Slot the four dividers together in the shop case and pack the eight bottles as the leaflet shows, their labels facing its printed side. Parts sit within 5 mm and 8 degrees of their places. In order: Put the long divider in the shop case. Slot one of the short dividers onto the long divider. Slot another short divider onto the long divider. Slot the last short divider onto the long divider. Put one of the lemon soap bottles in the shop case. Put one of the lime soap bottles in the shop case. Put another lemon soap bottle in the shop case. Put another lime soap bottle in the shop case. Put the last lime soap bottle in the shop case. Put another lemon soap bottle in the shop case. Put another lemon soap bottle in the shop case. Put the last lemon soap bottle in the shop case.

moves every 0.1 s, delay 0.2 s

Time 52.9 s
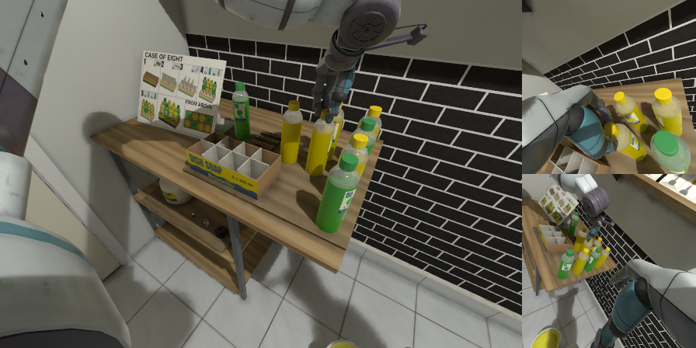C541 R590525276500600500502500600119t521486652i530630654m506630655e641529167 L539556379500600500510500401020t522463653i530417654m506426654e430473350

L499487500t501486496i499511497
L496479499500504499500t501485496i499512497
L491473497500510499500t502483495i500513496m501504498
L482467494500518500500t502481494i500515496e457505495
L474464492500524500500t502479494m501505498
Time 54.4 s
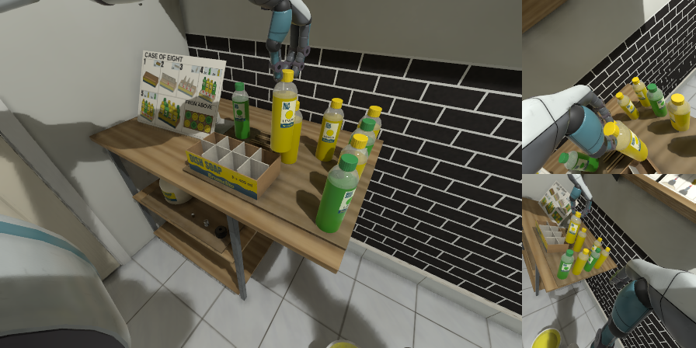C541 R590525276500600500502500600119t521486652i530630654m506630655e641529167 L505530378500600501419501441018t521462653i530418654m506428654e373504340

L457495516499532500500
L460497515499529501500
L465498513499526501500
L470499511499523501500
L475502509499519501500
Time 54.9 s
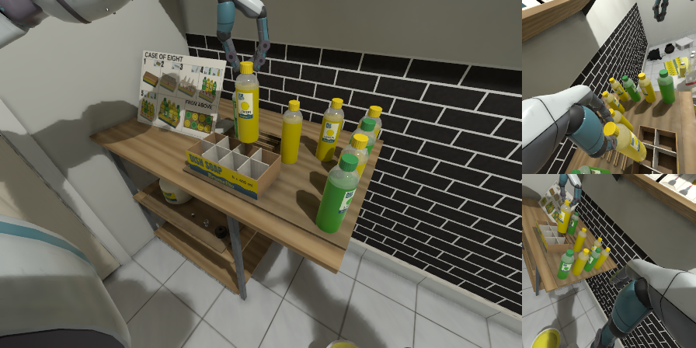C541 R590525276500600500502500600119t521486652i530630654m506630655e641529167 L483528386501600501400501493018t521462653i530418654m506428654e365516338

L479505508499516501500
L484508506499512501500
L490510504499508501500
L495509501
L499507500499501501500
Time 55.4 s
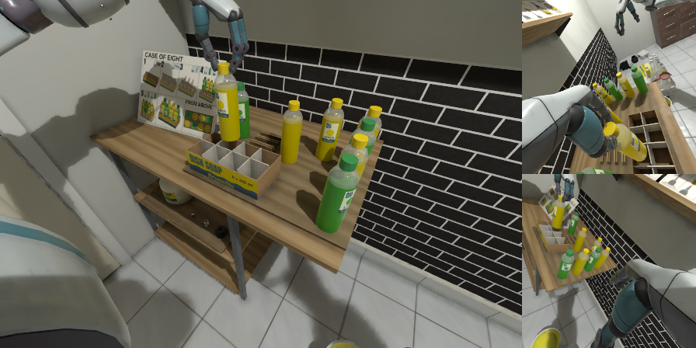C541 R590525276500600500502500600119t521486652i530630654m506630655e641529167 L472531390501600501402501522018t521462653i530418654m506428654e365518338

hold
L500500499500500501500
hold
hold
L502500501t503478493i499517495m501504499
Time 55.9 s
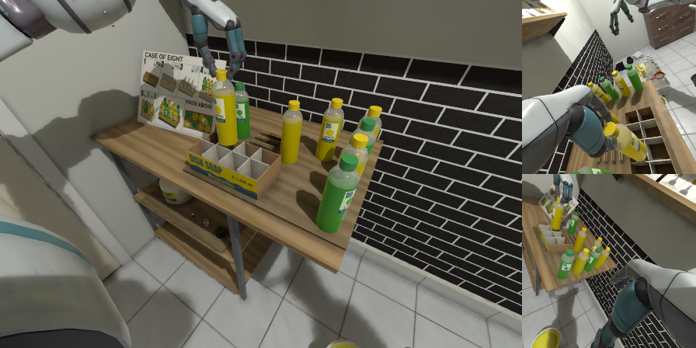C541 R590525276500600500502500600119t521486652i530630654m506630655e641529167 L471534390500600500403500524018t521462653i530418654m506428654e364518338

L504501502500499500500
L504502502
L503501501
L501503500
L500505500
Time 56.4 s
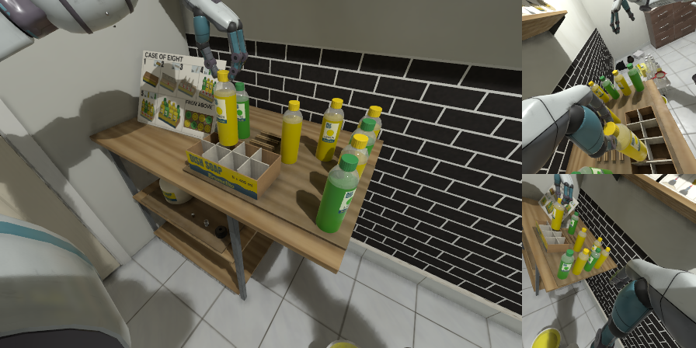C541 R590525276500600500502500600119t521486652i530630654m506630655e641529167 L473535391500600500403500523018t521462653i530418655m506428654e365518338

L500508500
L500509500
L500513499
L500516499
L500520499
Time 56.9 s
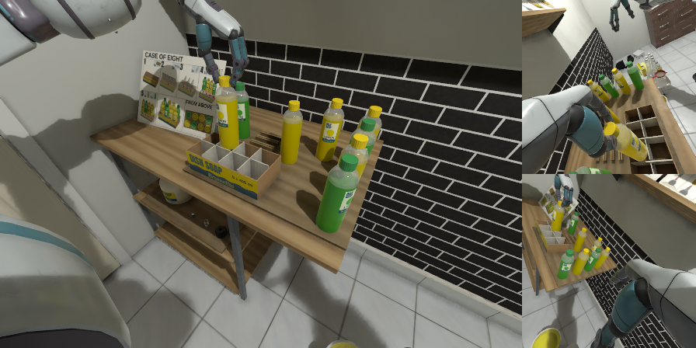C541 R590525276500600500502500600119t521486652i530630654m506630655e641529167 L473539391500600500403500523018t521462653i530418655m506428654e364520338

L500523500
L500523500
L500520500
L500514499
L500511499
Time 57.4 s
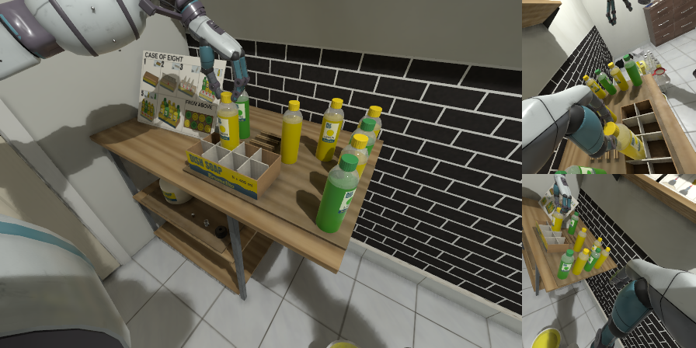C541 R590525276500600500502500600119t521486652i530630654m506630655e641529167 L473550391500600500403500523018t521462653i530418655m506428654e362524337

L500507499
L500504500
hold
hold
L500501500t503484495i500513496m500503498
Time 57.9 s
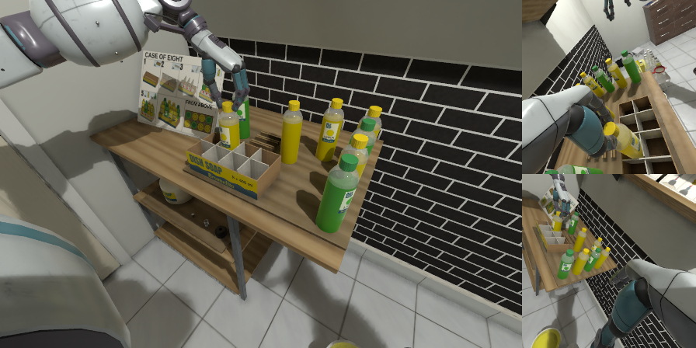C541 R590525276500600500502500600119t521486652i530630654m506630655e641529167 L473555391500600500403500523018t521462653i530418655m506428654e362525336

L500500500t501494499i500505499m500501500
Lt500501500i500499500m500499500
L500498500
L500492500i500499500m500499500
L500485500t500500499i500499500m500498500
L501480502500498500500t500502500i500497500m500497500
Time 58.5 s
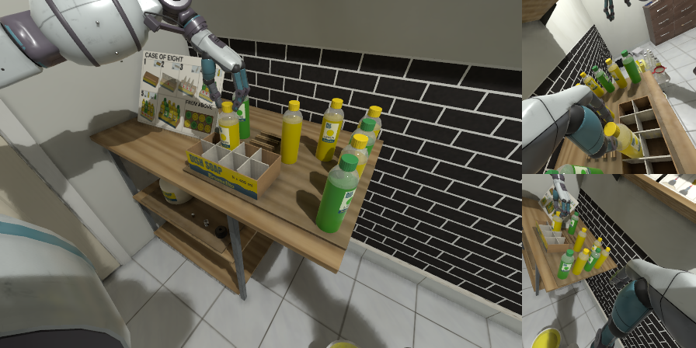C541 R590525276500600500502500600119t521486652i530630654m506630655e641529167 L473554391500600500403500523022t522464653i530416655m506427654e362525336

L501480506500496500500t500507500i500493500m500491500
L502483517500490500500t500510500i500491500m500485500e505495504
L502486528500483500500t500510500i500491500m500485500
L504490542500475500500i500495500m500489500
L505491552501469500500i500499500
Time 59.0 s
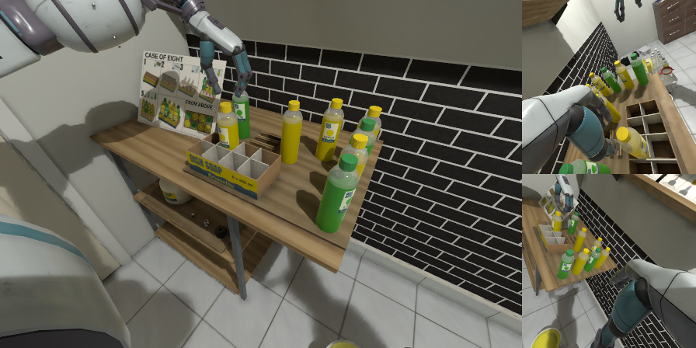C541 R590525276500600500502500600119t521486652i530630654m506630655e641529168 L474545398500600500400500510042t521473653i530407655m506413654e364521338

L506495557501466500500
L506498557502466500500i500502500
L505501552502469500500i500503500
L504504544502474500500i500502500
L503508534502479500500
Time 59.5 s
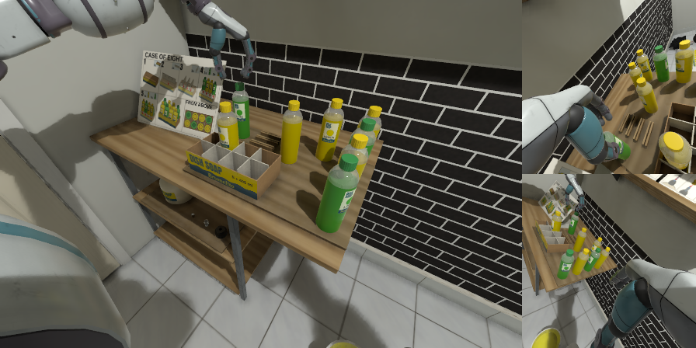C541 R590525276500600500502500600119t521486652i530630654m506630655e641529168 L477542424500600498410499456048t521476653i530407655m506408654e372513342

L502512526502484500500
L501513516502491500500
L500511507502496500500
L500507502
hold
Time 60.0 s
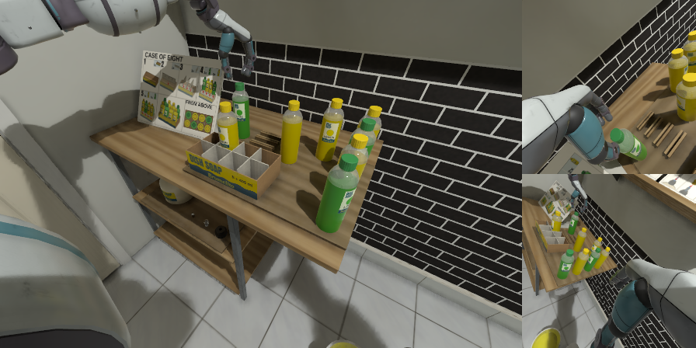C541 R590525276500600500502500600119t521486652i530630654m506630655e641529167 L478547436500600499423499436047t521476653i530408655m506408654e376510344

hold
hold
L500505500t500497501i500504500m500503501
L500510499t500498500i500503499m500501500
L500516499t501490499i500507499m500503500
L501517499t500498500i500501500
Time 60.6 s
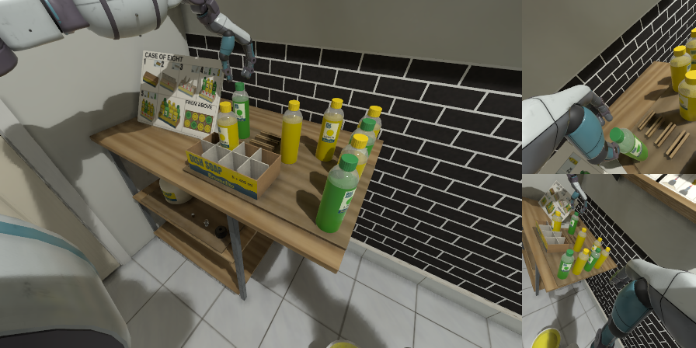C541 R590525276500600500502500600119t521486652i530630654m506630655e641529168 L478549436500600500423500436045t521475653i530409655m506409655e375511344

L501514500t500495499i500503500m500502500
L500509500t499503500i500498500
L500504500i500499500
hold
L500500500
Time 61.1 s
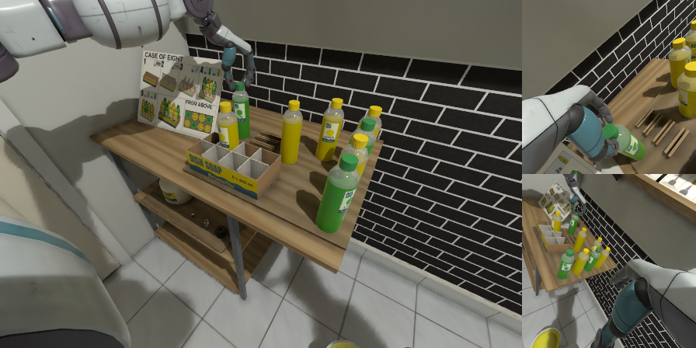C541 R590525276500600500502500600119t521486652i530630654m506630655e641529167 L478556436500600500423500436037t522470653i530413654m506411654e374512344

hold
Lt500500501i500501500m500501500
Lt500496500i500504500m500505500
Lt500496500
Lt500495500i500504500m500505500
Lt500496500i500504500m500505500
Li500504500m500505500
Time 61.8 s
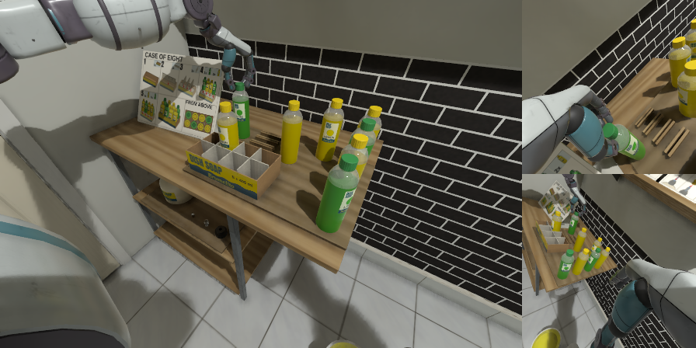C541 R590525276500600500502500600119t521486652i530630654m506630655e641529168 L478556436500600500423500436033t521469653i530415654m506416654e375512344

Lt500496500i500504500m500505500
Li500499500m500505500
Lt500501500m500505500
Lt500499500i500501500m499500500
Lt500491498i500507499m500502499
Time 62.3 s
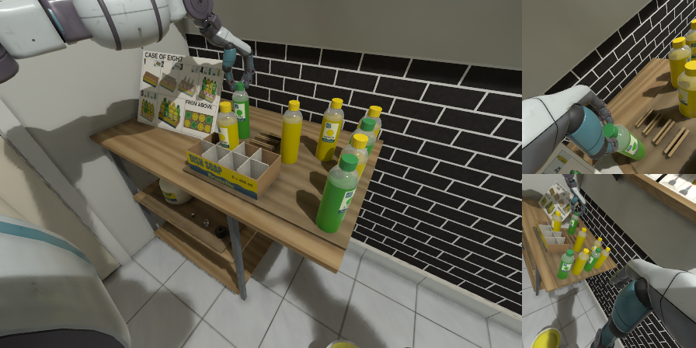C541 R590525276500600500502500600119t521486652i530630654m506630655e641529168 L478556436500600500423500436025t522466653i530417655m506422655e374512344

Lt501483496i499511498m500503498
L500499500t501486496
L500494500t501485496i499511497m500505498
L500488499i500511497
L498480496500501500500t502484495i500513496
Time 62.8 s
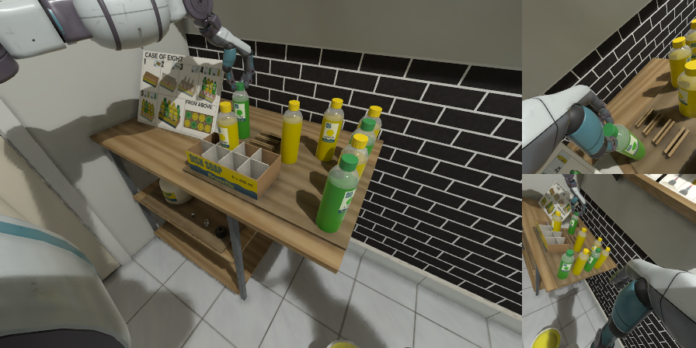C541 R590525276500600500502500600119t521486652i530630654m506630655e641529167 L478555436500600500423500436022t521463653i530419655m506423654e375512344

L494474490500503500500t502481495i500514496m501506498
L488467481500507500500t503479493i499515495m501506497
L483464473500510500500
L479464466500512500500t503478493i499517495m500507497
L476466462499514500500
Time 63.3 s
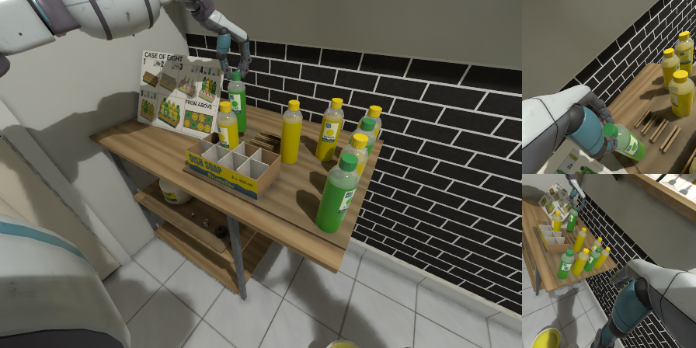C541 R590525276500600500502500600119t521486652i530630654m506630655e641529167 L474543429500600501418501442020t521463653i530419655m506424654e370513341

L476471461499514500500
L478476463499513501500
L481484466498511501500
L484490469498510501500
L487495474498509500500
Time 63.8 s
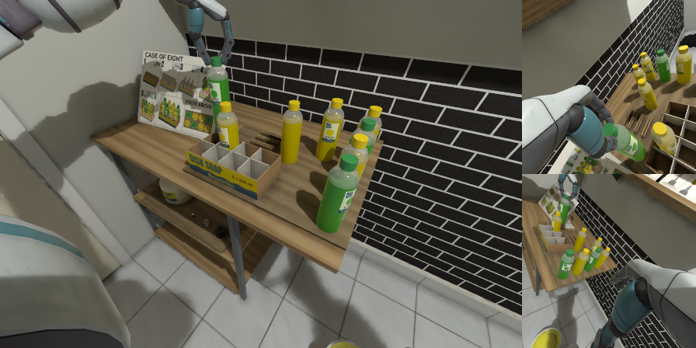C541 R590525276500600500502500600119t521486652i530630654m506630655e641529167 L462530411500600501408501462020t521463653i530419655m505425654e361522335

L490499478499507500500
L493504484499505500500
L496507488499503501500
L499508494
L500506497
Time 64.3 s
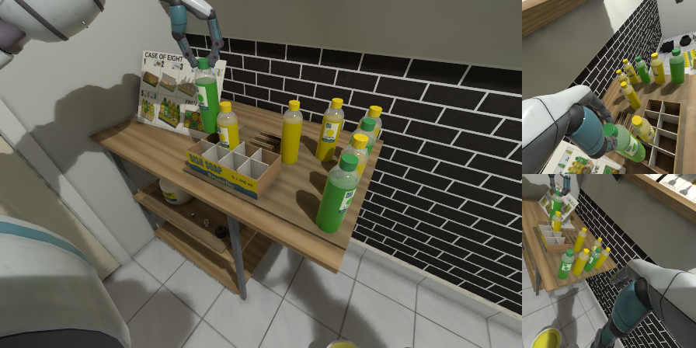C541 R590525276500600500502500600119t521486652i530630654m506630655e641529167 L457531401500600501404501472020t521463653i530419655m505425654e357530332

L500503499
L500500500
hold
hold
L502501499
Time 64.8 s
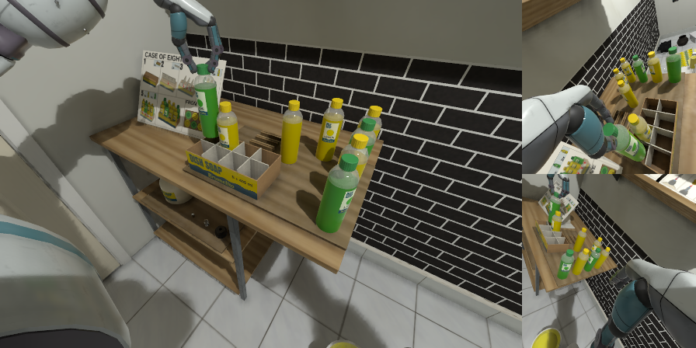C541 R590525276500600500502500600119t521486652i530630654m506630655e641529167 L457533400500600500404500472020t521463653i530419655m505425654e357531332

L504503499500499500500
L504503499500498500500
L504502499
L502503499m501506498
L501505499
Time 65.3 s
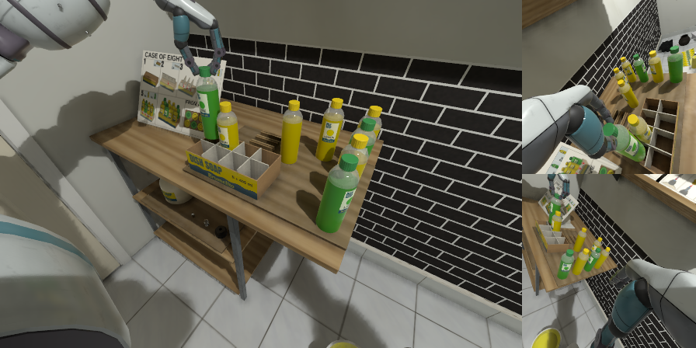C541 R590525276500600500502500600119t521486652i530630654m506630655e641529167 L459535400500600500404500471020t521463653i530419655m505425654e357531332

L500507499
L500509499
L500513500
L500516500
L500520500
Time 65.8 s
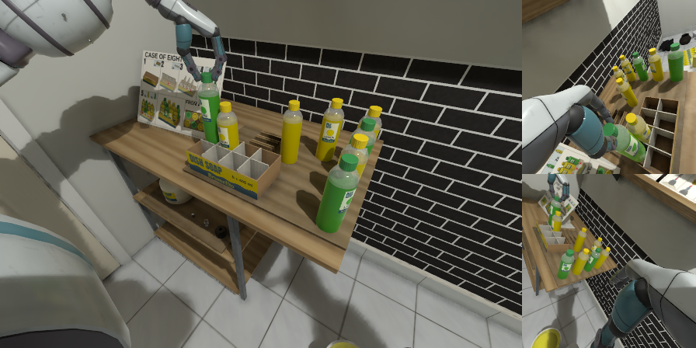C541 R590525276500600500502500600119t521486652i530630654m506630655e641529167 L459540400500600500404500471020t521463653i530419655m506425654e356534331

L500523499
L500523499
L500520499
L500515500
L500511500e497504497
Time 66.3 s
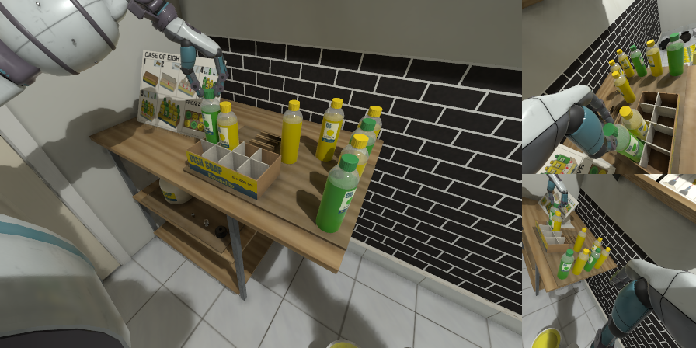C541 R590525276500600500502500600119t521486652i530630654m506630655e641529167 L459551400500600500404500471020t521463653i530419655m506425654e354539329

L500506499e497501497
L500504499
hold
hold
hold
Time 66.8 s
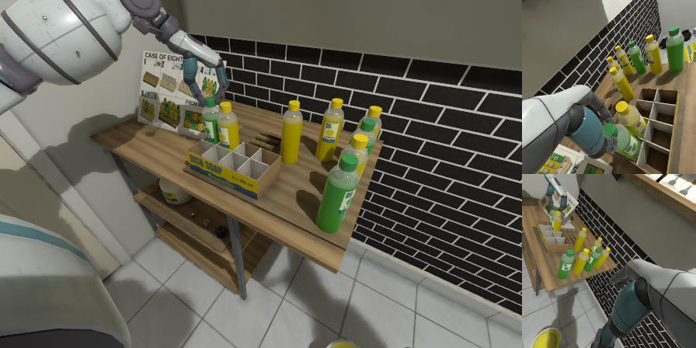C541 R590525276500600500502500600119t521486652i530630654m506630655e641529167 L459555400500600500404500470020t521463653i530419655m506425654e353541328

L500501500t502484496i500513496m500504499
L500500500t501494499i500505499m500501500
Lt500501500i500499500m500499500
L500498500
L500492500i500499500m500499500
L501484500t500500499i500499500m500499500
L503480499t500502500i500497500m500497500
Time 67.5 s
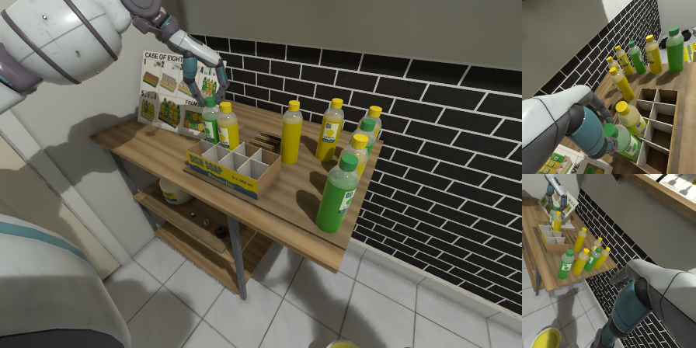C541 R590525276500600500502500600119t521486652i530630654m506630655e641529167 L459554400500600500404500470024t521466653i530417655m505423654e353540328

L508480499t500507500i500494500m500491500
L519483498t500510500i500491499m500487500
L532485497t500509500m500488500
L546489495
L557493493
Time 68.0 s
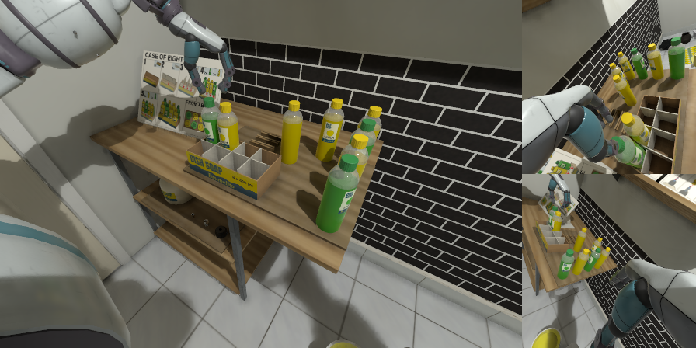C541 R590525276500600500502500600119t521486652i530630654m506630655e641529167 L466545399500600500404500471043t521474653i530409654m505411654e357531332

L563497491e527462519
L564499491501501499500
L564500492
L564499493
L564500492
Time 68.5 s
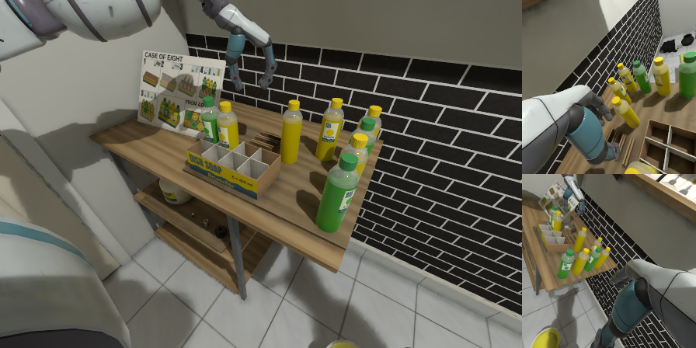C541 R590525276500600500502500600119t521486652i530630654m506630655e641529168 L497542395499600500404499471047t521476653i530408654m505408654e372510342

L565500492
L564499492
L564500492501501499500e550474515
L564500492
L564500492
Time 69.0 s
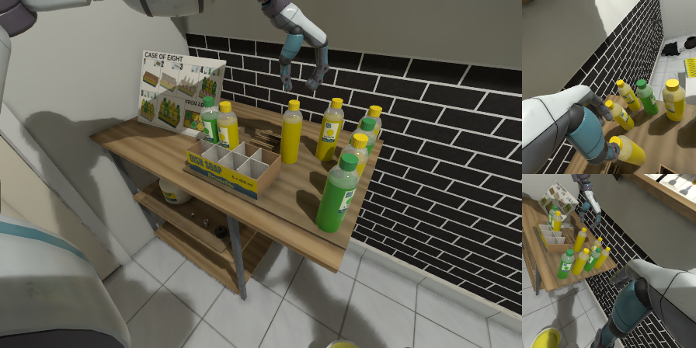C541 R590525276500600500502500600119t521486652i530630654m506630655e641529168 L529542390499600500404499472047t521476653i530408654m505408654e397492350

L564500492
L563501492500501499500
L559504493
L552506494
L540509496501500498500
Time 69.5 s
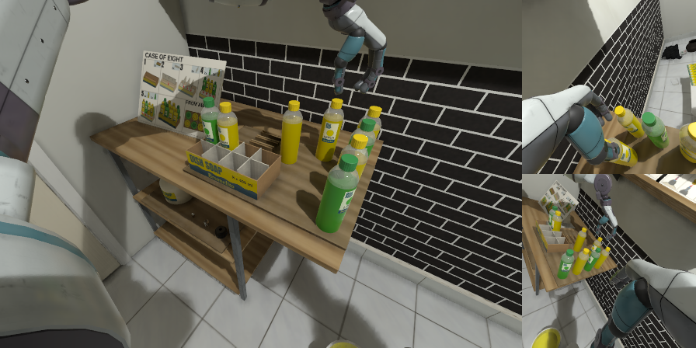C541 R590525276500600500502500600119t521486652i530630654m506630655e641529168 L561543386499600499404499473047t521476653i530408654m505408654e426483354

L529512497
L516513499
L507512500
L501507501
L500502500
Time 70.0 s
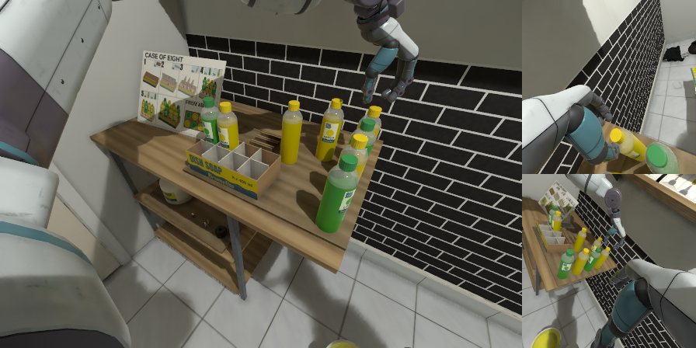C541 R590525276500600500502500600119t521486652i530630654m506630655e641529167 L574548384500600500404500473047t521476653i530408654m505408654e438483355

hold
hold
L500505500t500497500i499502500m501503500
L499510500i499503500
L499515500
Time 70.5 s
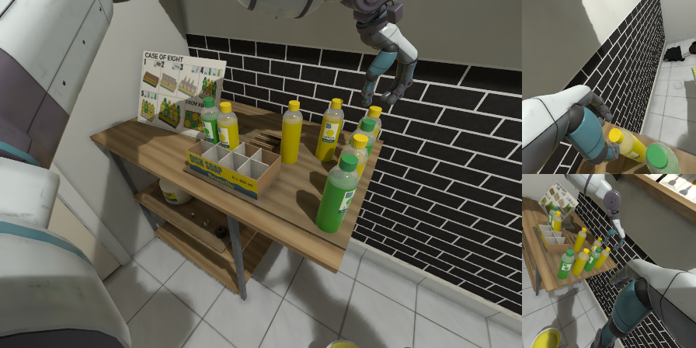C541 R590525276500600500502500600119t521486652i530630654m506630655e641529168 L574549384500600500404500473047t521476653i530408654m505409654e438483355

L499515500t500498500i500500501m499500500
L499513500t501492499i500503500m500502500
L500508500t500499500i500501500m500500501
L500504500t500497500i500503500m500502500
Lt499504501i501500500m500499500
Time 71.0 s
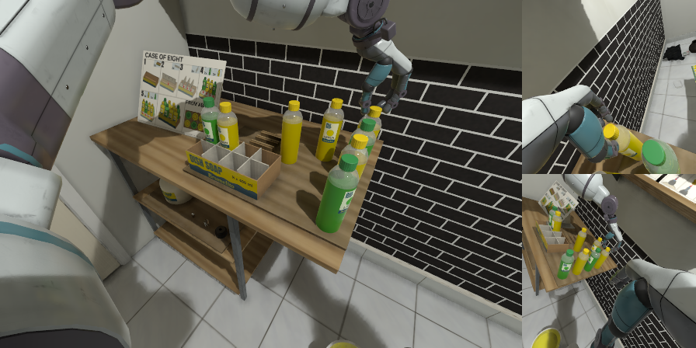C541 R590525276500600500502500600119t521486652i530630654m506630655e641529167 L574556384500600500404500473037t522469652i529412654m506412654e438485356

hold
Li500499500m500499500
Lt500499500i500501500m500502500
Lt500495500i500504500m500505500
Li500504500
Lt500495500i500504500m500505500
Lt500496500i500504500m500505500
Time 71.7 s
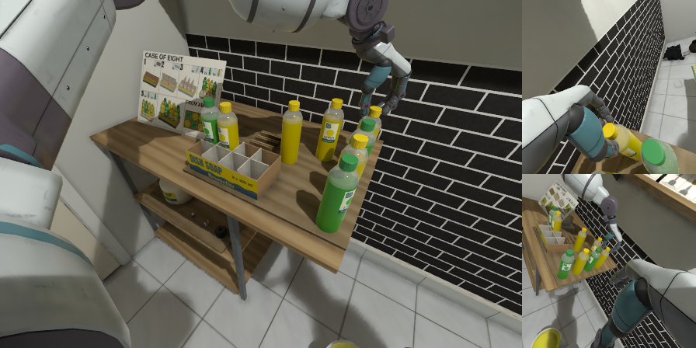C541 R590525276500600500502500600119t521486652i530630654m506630655e641529167 L574556384500600500404500473035t521470653i530414654m506414654e438485356

Lt500496500i500504500m500505500
Lt500496500i500504500m500505500
Lt500501500i500499500m500505500
Lm500505500
Lm500505500
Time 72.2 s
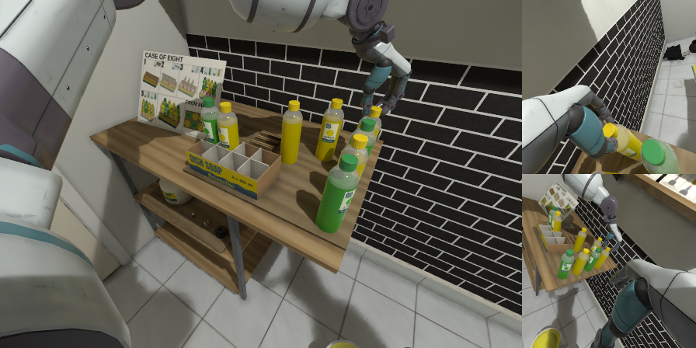C541 R590525276500600500502500600119t521486652i530630654m506630655e641529167 L574556384500600500404500473025t521465653i530418655m506422654e438485356

Lt500495499i500504499m500501499
Lt501488498i499508499m500501499
L500499500t501487497m500501498
L500492500t501488497i500507498m500503498
L499482500t501487496i500509497m500505498
L498465500500497500500t501485496i500511497
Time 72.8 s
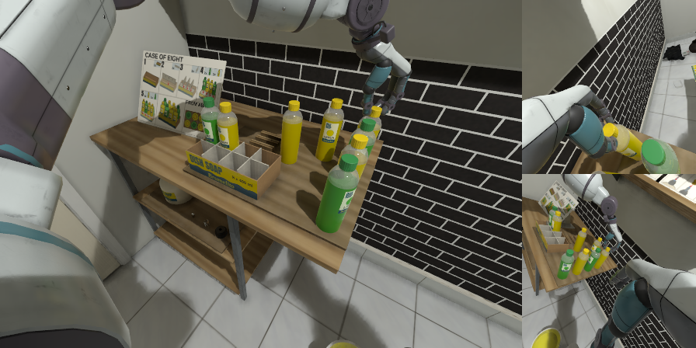C541 R590525276500600500502500600119t521486652i530630654m506630655e641529167 L574556384500600500404500473022t521464653i530418655m506424654e438485356

L496450500500494500500t501483495i499513496m501506498
L494440500500490500500t502481494i499514496
L493438501500488500500t502478493i499515495m501506497
L492442501500488500500
L491447501500489501500t502479494
